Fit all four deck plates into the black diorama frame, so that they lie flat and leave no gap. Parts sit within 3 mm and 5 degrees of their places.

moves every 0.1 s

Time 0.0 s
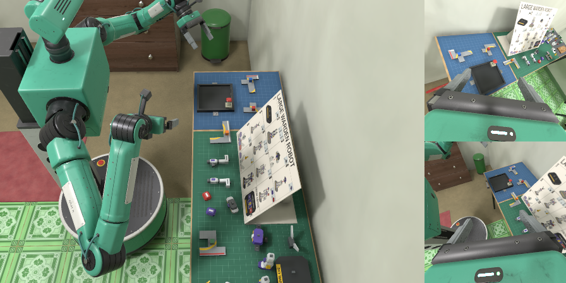C554 R457715433524566571597491476110e422745333 L492734554554565447446478419110e408758629

R499499500 L499499500
R499497500 L499497500
R499492500e500493500 L499492500e501493499
R499485500e499486500 L499485500e500486499
R498479500e500480500 L498478500e500479500
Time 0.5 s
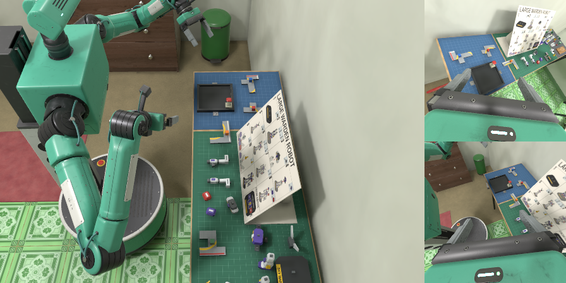C554 R457710433524566571597491476110e422741333 L492729554554565447446478419110e408755628

R498475500e503477501 L498474500e503477500
R499473499e504476501 L499473500e504477499
R499476500e502478501 L499476500e502478499
R499477500e501479500 L499477500e501478500
R498478500e501479500 L499478500e501479500
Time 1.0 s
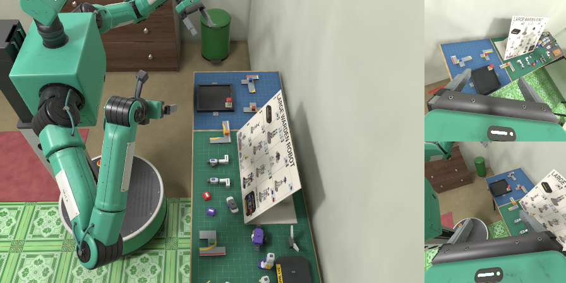C554 R457697433524566571597491477110e423729333 L492716554554565447446478419110e409742629

R499479500e500481500 L499479500e501481499
R499480500e500481501 L499480500e500481499
R499479500e500480500 L499479500e500479500
R498479500e500480500 L498479500e501480500
R498480500e500482500 L498480500e501482499
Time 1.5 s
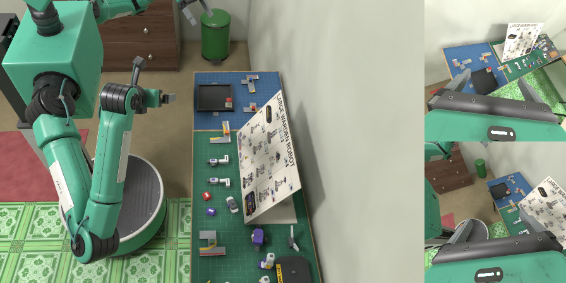C554 R457686433524566571597491477110e423717333 L492705554554565447446478419110e409731629

R499484500e498484500 L499484499e498483499
R499491500e496491500 L499491499e497488499
hold
hold
hold
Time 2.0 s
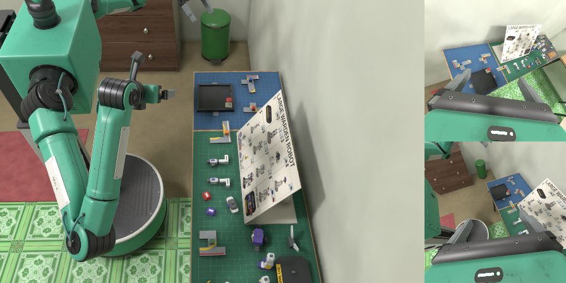C554 R457683433523566571597491476110e422713333 L492702554554565447446478419110e407726629

hold
hold
B500497500
B501489500
L499498499 B503478499
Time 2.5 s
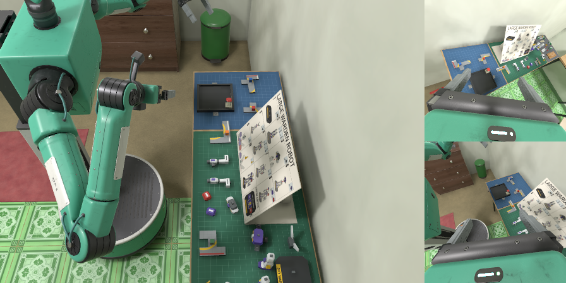C554 R457682432524566571597491477110e422713331 L492702552554565446446477419110e408726627

B505466498
B506456498
B507447498
B508442497
R498499500 B509437497
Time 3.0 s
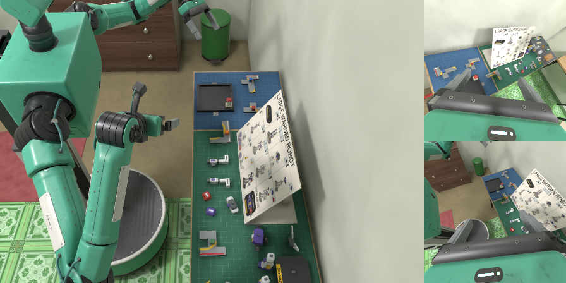C554 R462683403524566571597491475110e425713306 L498702523553565446446478419110e414726601

B508437497
B508437497
B508440497
B507445498
B506453498
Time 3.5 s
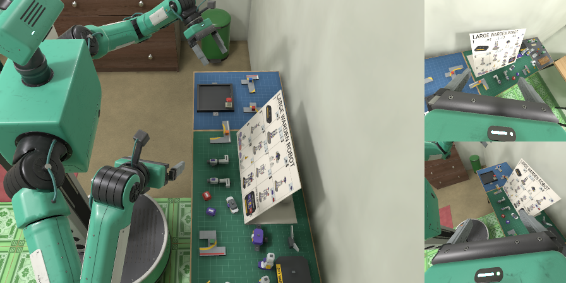C554 R467683368525566571596491475110e429713272 L504702489553565446445478420110e421726568

B505462498
B504472499
B502484499
hold
hold
